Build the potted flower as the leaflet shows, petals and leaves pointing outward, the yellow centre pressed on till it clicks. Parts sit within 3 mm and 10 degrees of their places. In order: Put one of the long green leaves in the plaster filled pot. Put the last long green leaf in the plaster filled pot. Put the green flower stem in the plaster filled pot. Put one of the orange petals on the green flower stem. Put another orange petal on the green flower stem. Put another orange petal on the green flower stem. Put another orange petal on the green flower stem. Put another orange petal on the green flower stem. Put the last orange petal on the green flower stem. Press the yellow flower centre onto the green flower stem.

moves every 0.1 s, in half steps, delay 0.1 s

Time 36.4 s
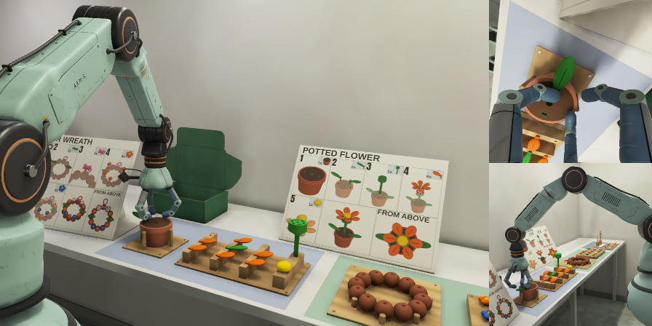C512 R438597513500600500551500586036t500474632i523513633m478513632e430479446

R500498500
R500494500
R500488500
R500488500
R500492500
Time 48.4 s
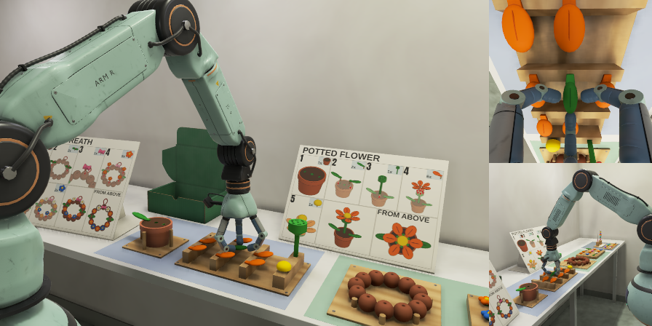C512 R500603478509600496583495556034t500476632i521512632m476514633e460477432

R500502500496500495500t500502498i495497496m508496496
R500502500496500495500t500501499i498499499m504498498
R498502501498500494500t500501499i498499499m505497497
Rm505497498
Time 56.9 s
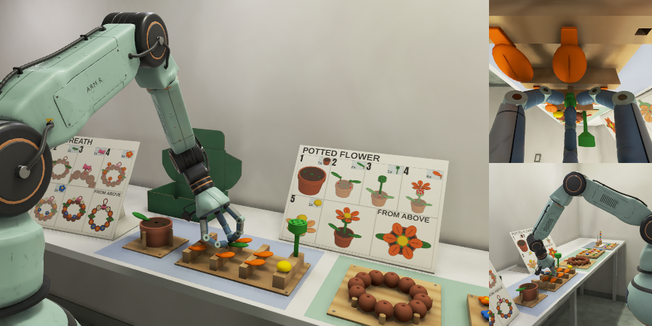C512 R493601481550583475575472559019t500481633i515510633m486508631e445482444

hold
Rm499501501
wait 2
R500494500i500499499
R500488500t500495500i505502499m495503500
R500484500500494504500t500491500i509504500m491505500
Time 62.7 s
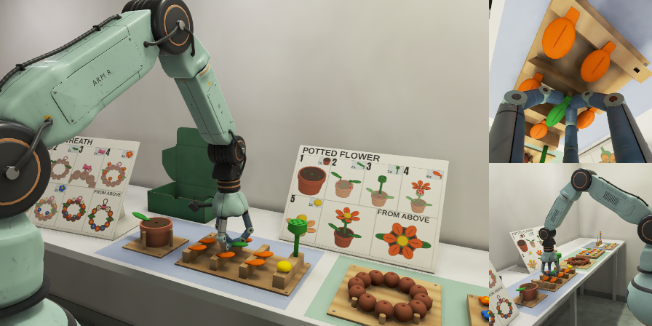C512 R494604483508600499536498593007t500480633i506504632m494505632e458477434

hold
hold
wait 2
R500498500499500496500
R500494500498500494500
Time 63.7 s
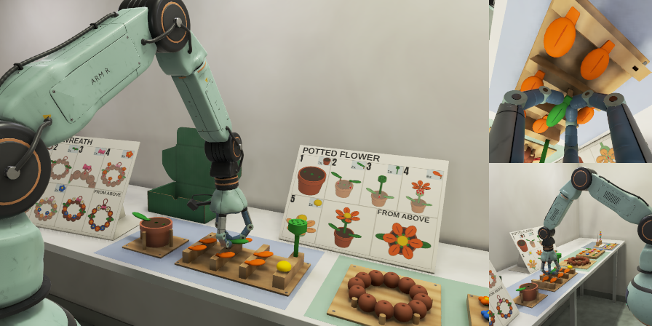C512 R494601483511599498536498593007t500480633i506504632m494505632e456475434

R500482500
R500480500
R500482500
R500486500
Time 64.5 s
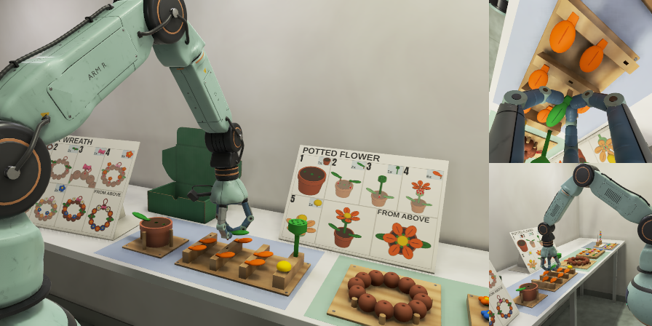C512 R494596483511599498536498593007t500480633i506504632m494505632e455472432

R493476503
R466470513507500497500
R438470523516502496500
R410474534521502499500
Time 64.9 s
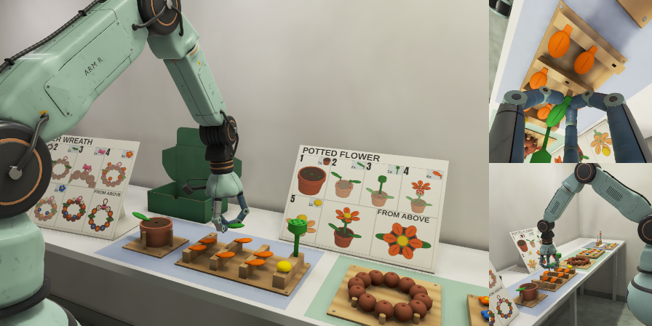C512 R487590486513599504537492593007t500480633i506504632m494505632e450466429

R393482540520500501500
R386492543510502505500
R386500545498504505500
R397510545481504505500
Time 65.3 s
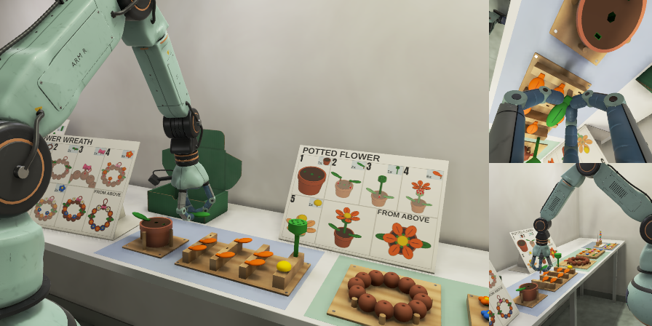C512 R462588496511599511539485591007t500480633i506504632m494505632e438463431

R416516538465504504500
R446520527467502504500
R471520515475502503500
R489512504487502500500
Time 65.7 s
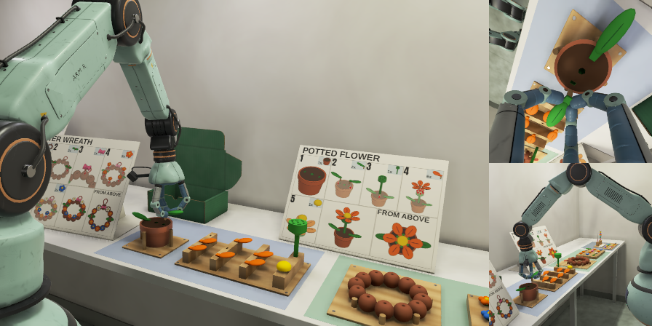C512 R449592502509599488541507591007t500480633i506504632m494505632e433475442

R498504501496500501500
R500500500
hold
R500502500
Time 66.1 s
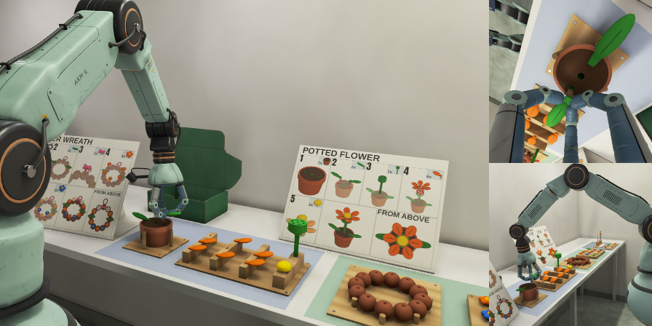C512 R448592502508599487541509591007t500480633i506504632m494505632e433476443

R500506500501498497500
R500508500
R500508500
R500508500
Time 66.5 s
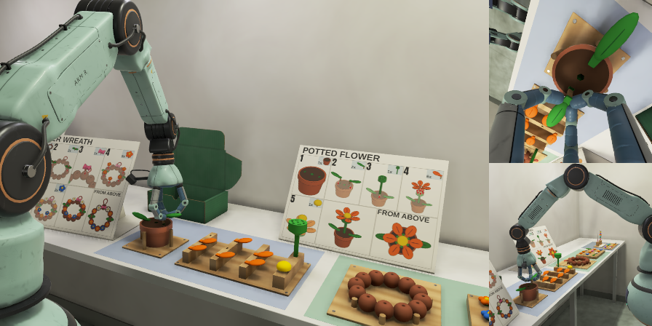C512 R448594502509599487540508591007t500480633i506504632m494505632e433477443

R500508500
R500508500
R500508500
R500508500
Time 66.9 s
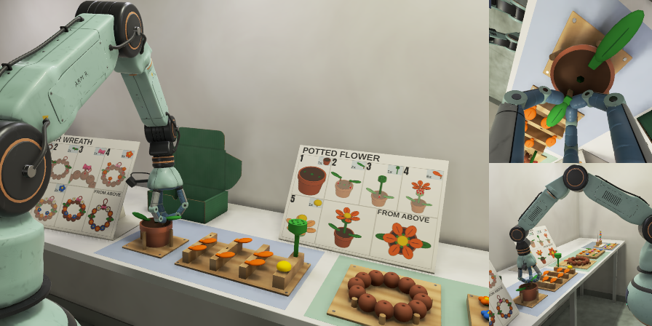C512 R448596502509599487540508591007t500480633i506504631m494505632e433478444

R500506500
R500506500
hold
R500502500t500505498i495497497m505496497
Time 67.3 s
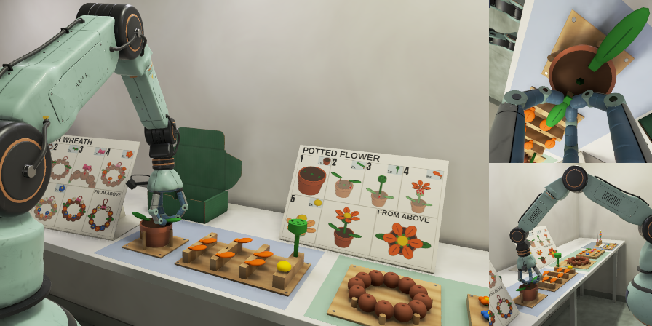C512 R448597502509599487540508591007t500480633i506504631m494505632e433479445

Rt500502499i498499499m502499499
Rt500499500i501500500m499500500
Rt500497500i503501500m497501500
Rt500495499i504502499m496502499
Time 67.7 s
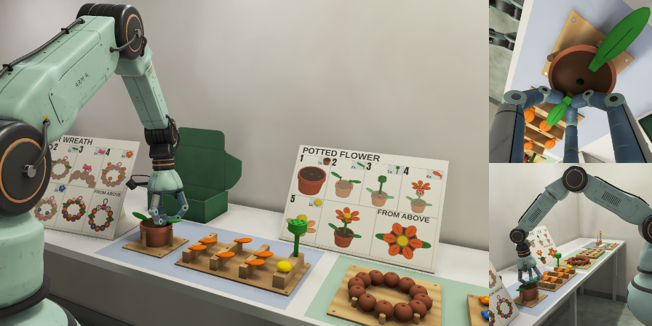C512 R448597502509599487540508591011t500478633i507505632m493506633e433479445

Rt500488500i514508500m485508500
Rt500490500i514508500m485507500
Rt500498500i511506501m488505501
Rt500505499m495502500
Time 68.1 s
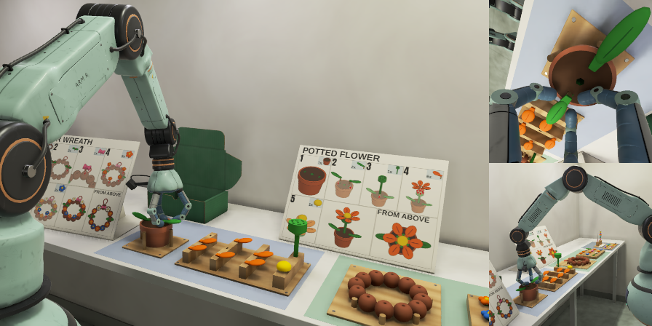C512 R448597502509599487540508591037t500468633i520512631m479512632e433479445

R500500500502500499500i504501501
R500500500503500503500t500503500
R498500501507500506500i504501501
R498500501509500507500i503501501
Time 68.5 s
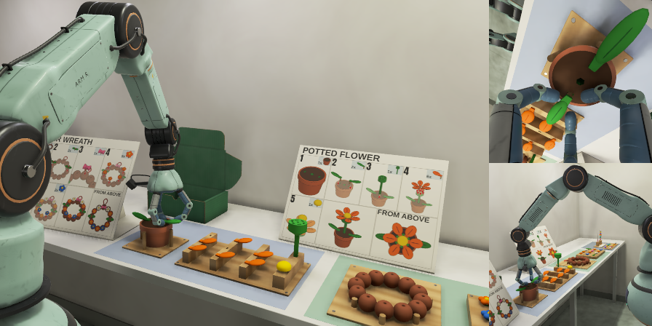C512 R448597502507599490540506591036t500474633i523513632m478513632e433477444

R500500500512500508500i501501501
R500500500512500510500i499500500
R500498500510500509500
R498498501507500506500
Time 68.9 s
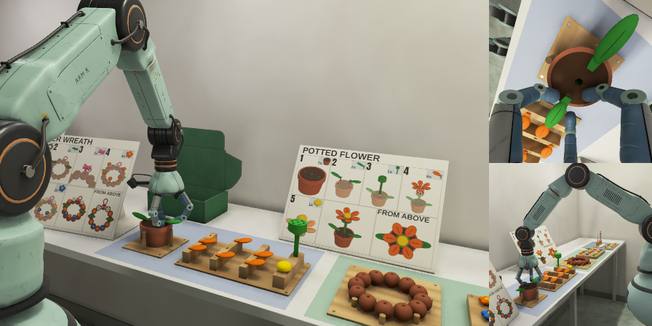C512 R448597502501600498540501592037t500474633i524513633m478513632e435474441

hold
hold
hold
R502492499
R500484500
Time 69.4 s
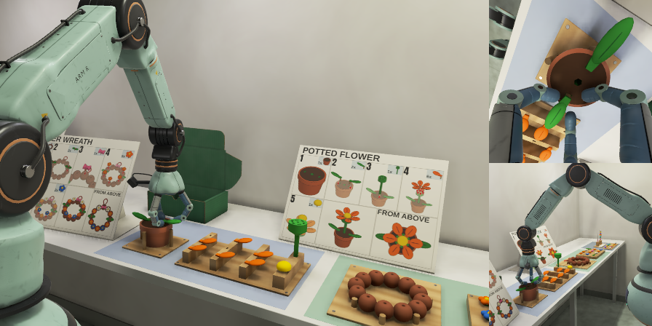C512 R448596502500600500540500592036t500474633i523513632m478513632e436474441

R500482506
R501488515
R501496521
R500502523
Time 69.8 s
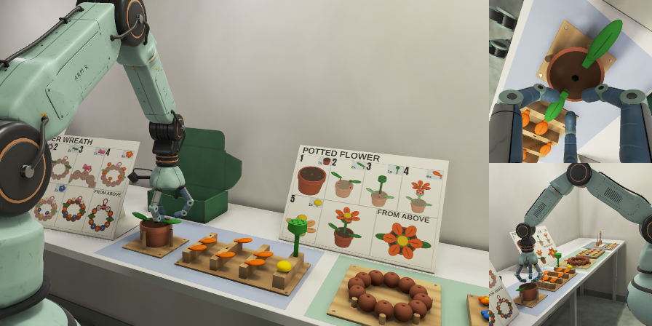C512 R448593504500600500540500592036t500474633i523513632m478513632e435474441

R502506516
R500510506
R500510500
R500510500
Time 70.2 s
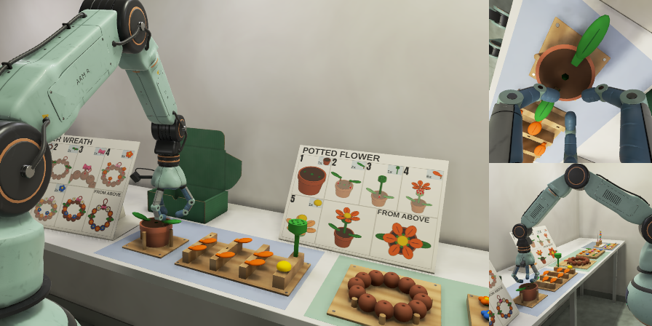C512 R448595507500600499540501592036t500474633i523513632m478513632e436476442

R500510500
R500508500
hold
hold
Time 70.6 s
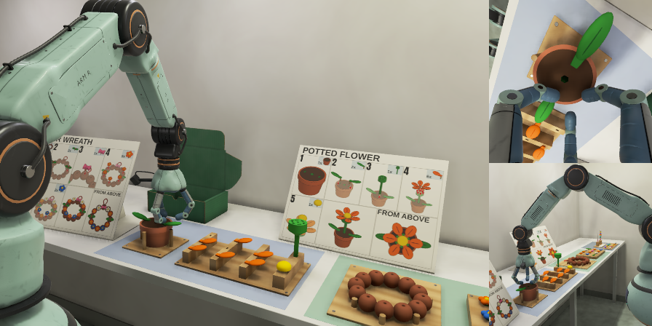C512 R448597507500600499540501592036t500474633i523513632m478513632e436477443

R500498500
R500492500
R500488500
R500488500
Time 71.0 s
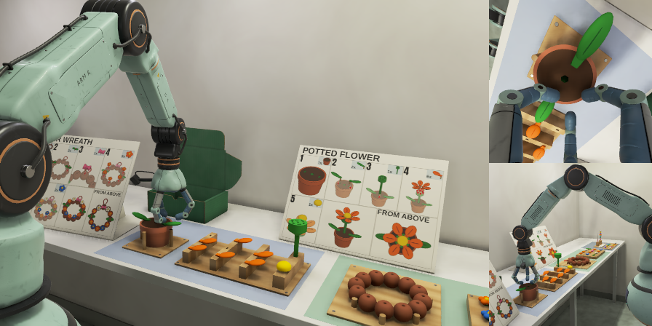C512 R448595507500600500540500592036t500474633i523513632m478513632e436476442

R500492500
hold
hold
hold
R502488499t500492503i507504504m492505504
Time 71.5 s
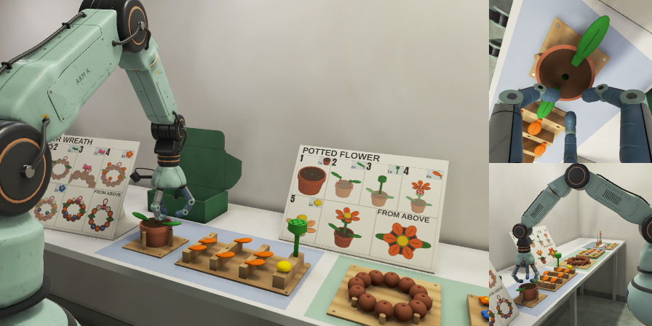C512 R448594507500600500540500592036t500474633i523513632m478513632e435476442

R509476496502500499500t500491503
R535470485507494497500m493504503
R565468474514488497500t500497501
R589468464521480492500i501501500
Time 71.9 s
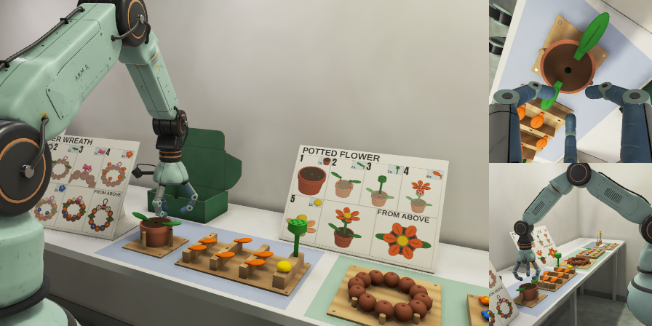C512 R453589505501600504537496593052t500466636i530517636m470517636e438469436

R605470456525472486500
R611474454523464481500
R614478455519458476500
R616480457511458477500
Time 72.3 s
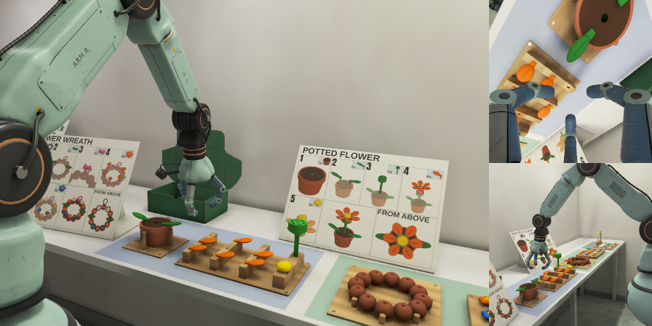C512 R477582496510597522512477597054t500465636i530517636m470518636e446460425

R616482457500458478500
R616484457491456482500
R617486458482458487500
R618490460473458497500
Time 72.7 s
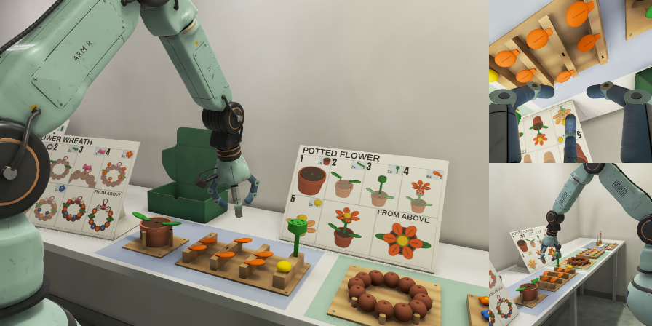C512 R503578485516596524477480595054t500465636i530518636m470518636e456460419

R616492461470460505500
R606498464472464511500
R591504470476472515500
R561510479481482513500
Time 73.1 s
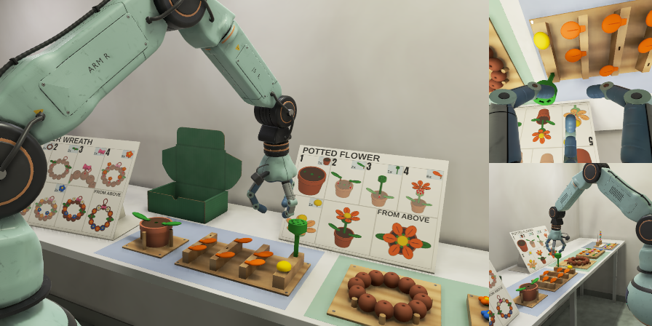C512 R527577476506600507451497587054t500465636i530518636m470518636e471473421

R534512489488488509500
R514508497
hold
hold
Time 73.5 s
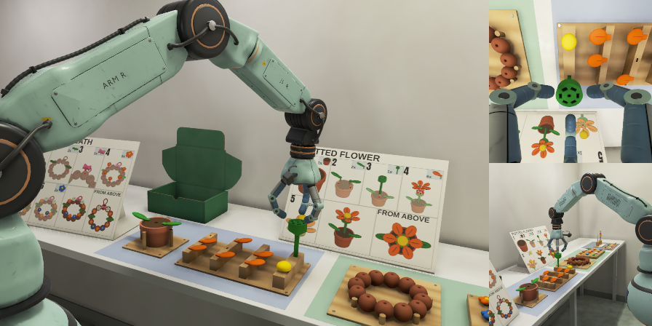C512 R534579473500600500444500583054t500465636i530518636m470518636e475479422

R502510499
R504522499
R502526499
R500524500
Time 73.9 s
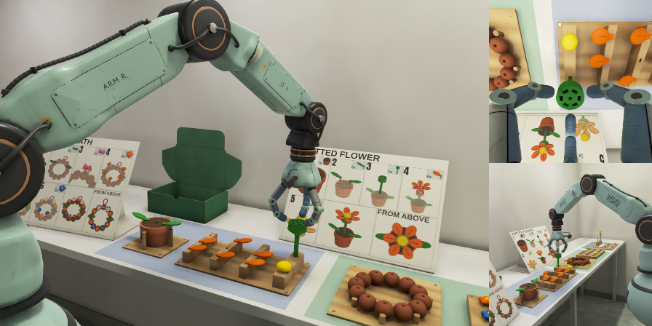C512 R534582473500600500445500583054t500465636i530518636m470518636e476481423

R500520500
R500514500t500503498i496497497m504497497
R500508500t500506497
R500504500t500505497i496498497m504498497
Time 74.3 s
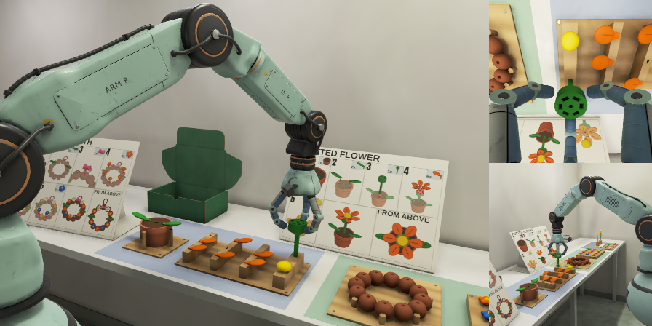C512 R534586473500600500445500583050t500467635i528516635m471516635e477482423

R500502500i497499498m503498498
Ri495497499m505497499
R500500500500498500500t500497502i497498499m502499499
Rt500500501i494497497m505497497
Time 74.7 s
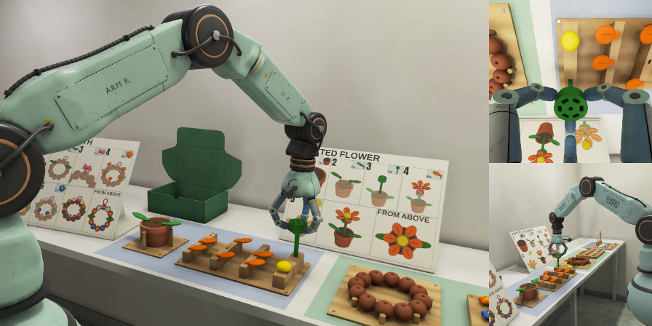C512 R534587473500600500444500583043t500470633i525514633m474514633e477483423

Rt500505499i491496495m508496495
Ri491495495m509495495
Rt500506497i490495496m510495496
hold
R500498500
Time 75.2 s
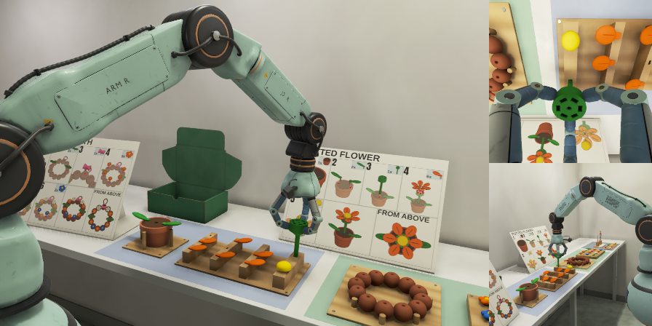C512 R534587473500600500444500583041t500470634i524513632m476513632e477483423

R500494500t500506497
R500488500
R500482500
R500476500
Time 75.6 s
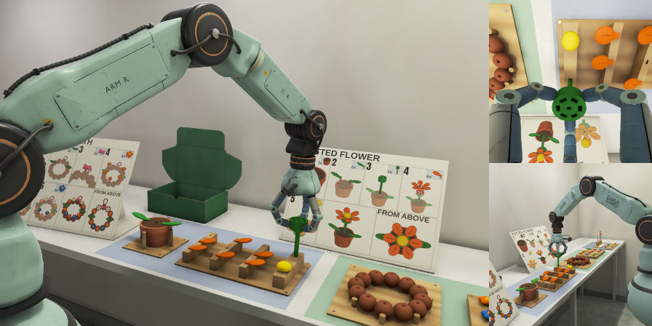C512 R534584473500600500444500583041t500470634i524513632m476513632e476481423

R500470500
R498466501
R490470502503500497500
R475476507506500493500
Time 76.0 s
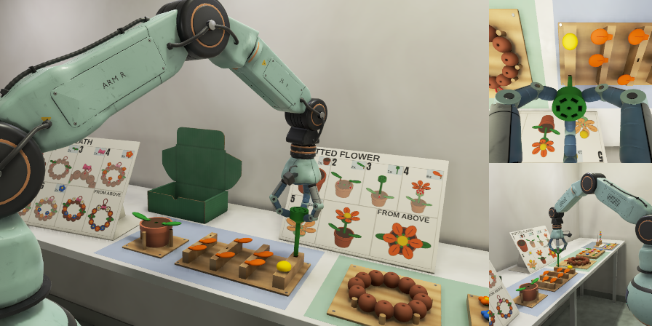C512 R533578474501600501444500583041t500470634i524513632m476513632e474477421

R444472515513500489500
R415468523520500484500
R391468528523500483500
R380472532526500484500
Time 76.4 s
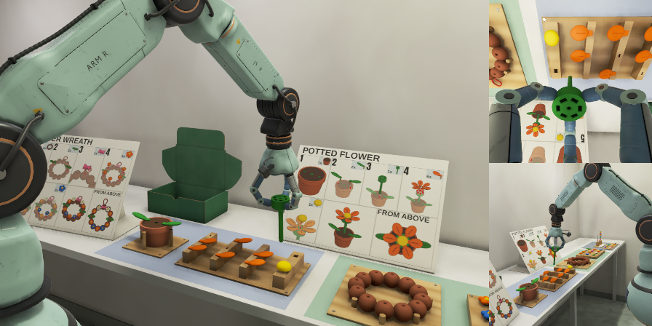C512 R517571479512598515444495582041t500470634i524513632m476513632e460461417

R377476535524500489500
R375478536518500496500
R377482535511500502500
R377484537505500507500
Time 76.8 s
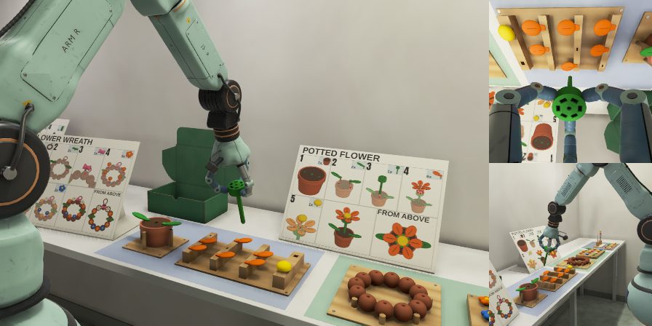C512 R489566488517594528443486581041t500470634i524513632m476513632e444451413

R376488540496498512500
R376490540487498516500
R377496542478498517500
R379502543474498516500
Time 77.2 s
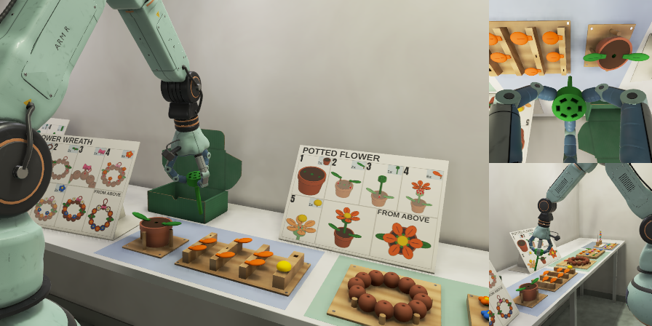C512 R461564497508597521444487582041t500470634i524513632m476513632e435451417

R389512539471500513500
R406520533474500510500
R439526521481500507500
R472526511487500505500
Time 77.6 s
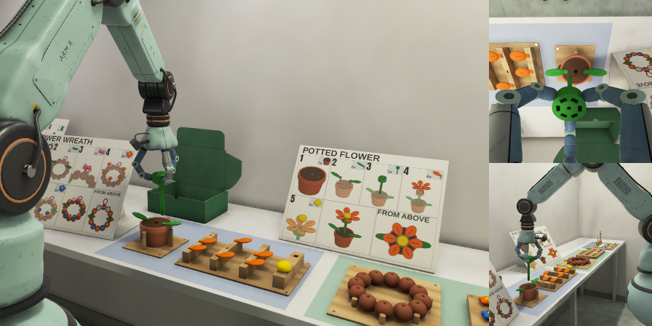C512 R441568504501600503445498583041t500470634i524513632m476513632e430459429

R491516504
R498506501
hold
hold
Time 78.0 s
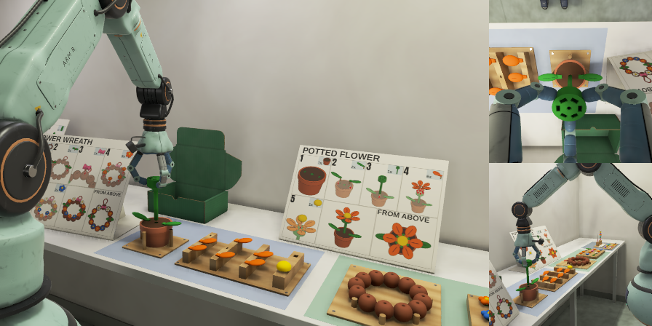C512 R440570504500600500445500583041t500470634i524513632m476513632e430461431

R501502502498500501500
R500506504
R500508504497500499500
R501508502
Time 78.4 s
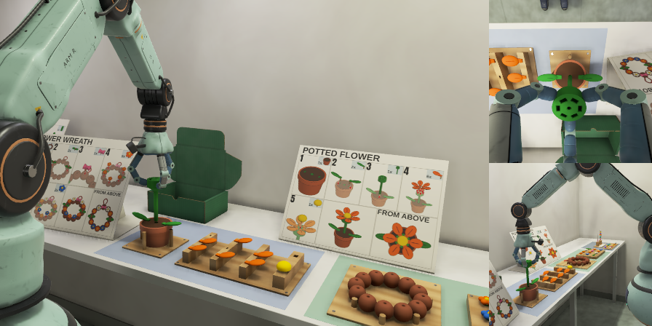C512 R440571505500600498445501583041t500470634i524513632m476513632e430463433

R500510500
R500514500
R500520500
R500524500
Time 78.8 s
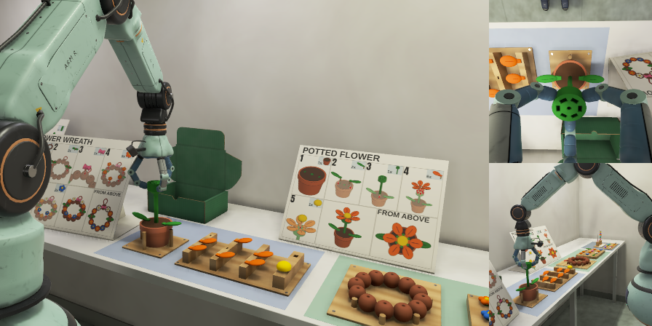C512 R440574505500600498445502583041t500470634i524513632m476513632e430464434

R500524500
R500522500
R500514500
R500508500t500504498i493496497m507496498
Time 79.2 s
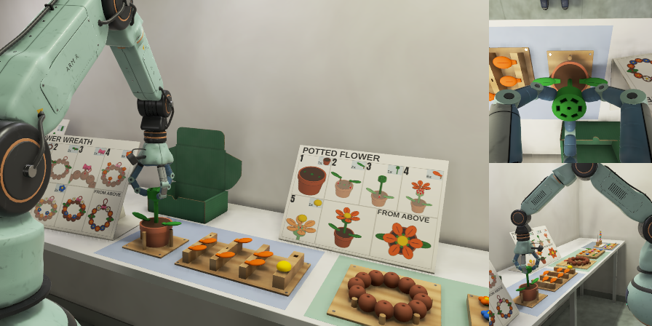C512 R440579505500600498445502583041t500470634i524513632m476513632e430466436

R500506500t500501499i498499499m502499499
Rt500499500i501501500m499500500
Rt500497500i503502500m497502500
Rt500495503i504503502m496503503
Ri506504504m495504504
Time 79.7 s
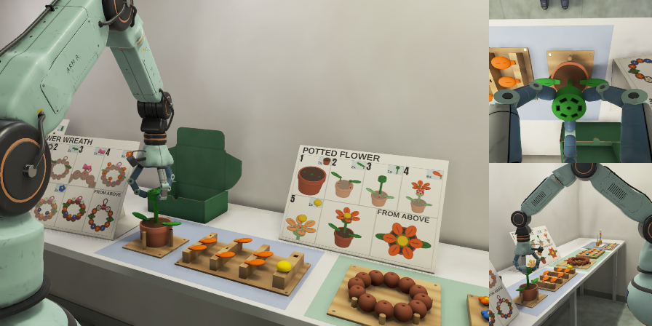C512 R440579505500600498445502583046t500467634i526514632m474514632e431466436

Rt500498502i504503503
Ri502502502m498501502
R500498500t500501500
R500490500
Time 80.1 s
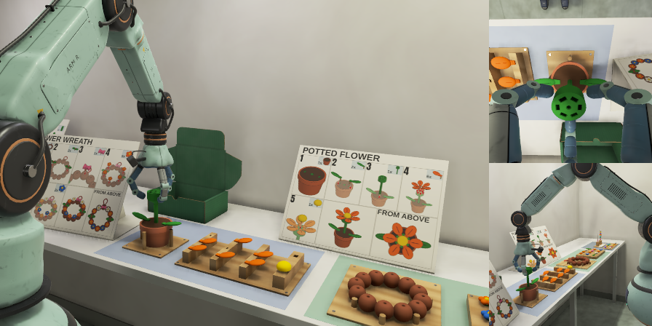C512 R440580505500600498445502583054t500464636i530517636m469517636e431466436

R500478500t500504497i496497496m504498496
R500468500t500505496
R502464499502502499500t500503498i499499500m501500500
R512452493507512497500t500502499i497499500m503499500
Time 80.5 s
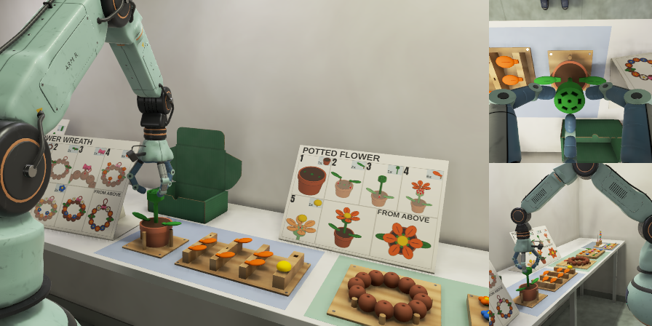C512 R440574505500600499445501583047t500469633i527515633m473516633e430463433

R529446485513528495500t500500499i499500500m502499500
R560476471521552494500t500499502i498499498m502499498
R588518461528574494500t500502500i494496496m506496496
R594548461525586497500t500501499i500500499m500500499
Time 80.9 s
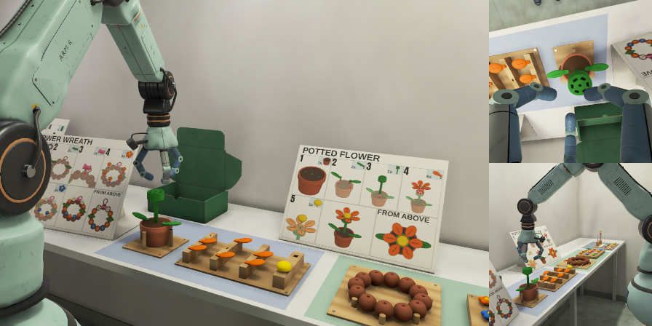C512 R450568500505599511472491596044t500469634i526515633m474515633e433455423

R589566463520592501500
R581578465508594504500t500500499
R575582468496594501500
R566578475485590495500i501500501
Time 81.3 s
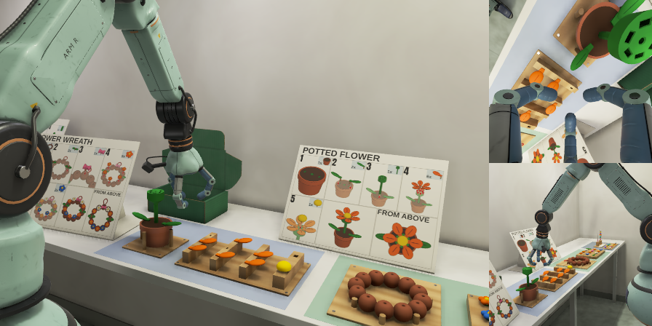C512 R469582492513598514541481589043t500470632i525515632m475515632e441461427

R549568484478578491500
R531552491479558489500
R516534496485536489500
R506514498493516494500
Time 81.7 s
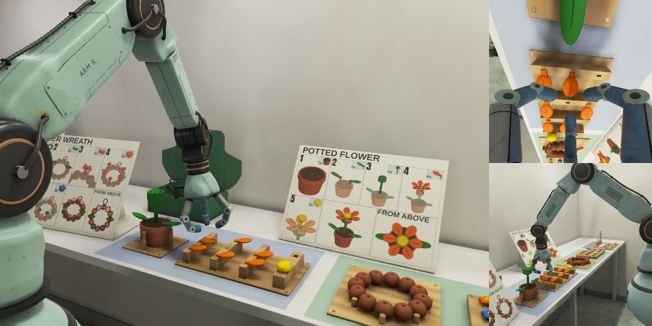C512 R479596488521597490581488558044t500470632i526515633m474515632e445473437

R500504500
hold
hold
R498510501
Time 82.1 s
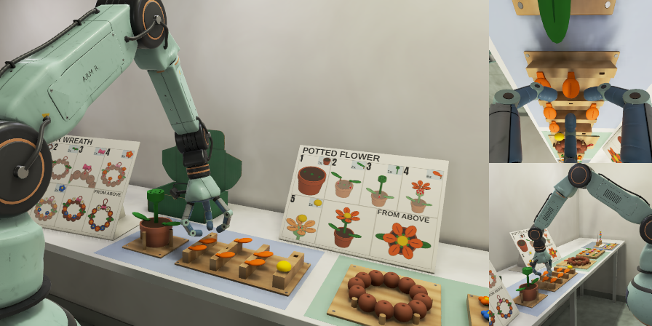C512 R479597488521597489582488556044t500470632i526515633m474515632e445474438

R498518501
R498522501
R499522498
R500518500
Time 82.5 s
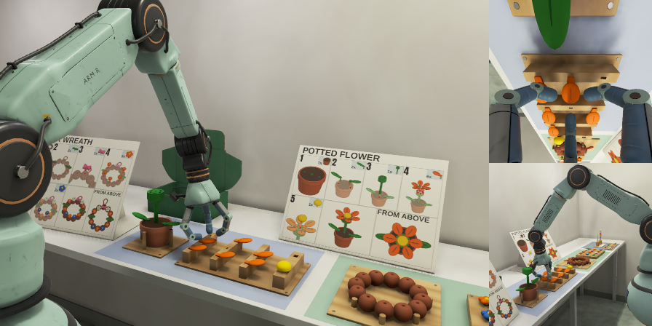C512 R479601488521597489582488557044t500470632i526515633m474515632e445476440

R500512500t500506500i495498500m504498500
R500508500
Ri495498500m504498500
Rt500503500i496497500m504497500
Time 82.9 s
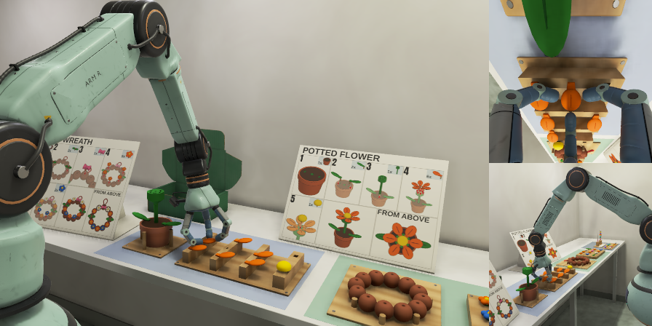C512 R479603488521597489582488557036t500475632i523513633m477513632e446478440

Rt500502500i496497500m504497500
Rt500502500i496497500m504497500
Rt500503500i495498500m499500500
Ri499500500m500501500
